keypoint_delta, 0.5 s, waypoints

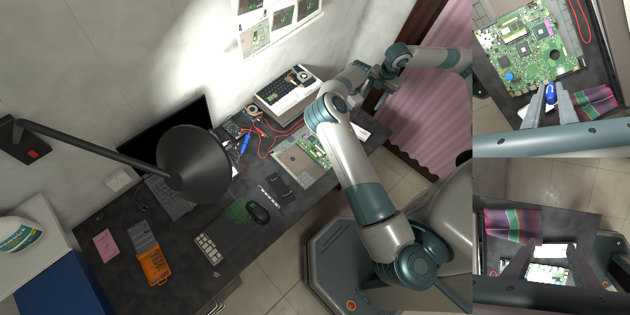R 545 984 787, 0 100 0, 64 0 -77, 61. L 405 1011 741, 0 100 0, -39 0 92, 19. Base. Camera 1131, -5 88 47, 100 5 0

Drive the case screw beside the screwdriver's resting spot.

R500501500500499500500499500 L500502500508500482492500518 B500500500
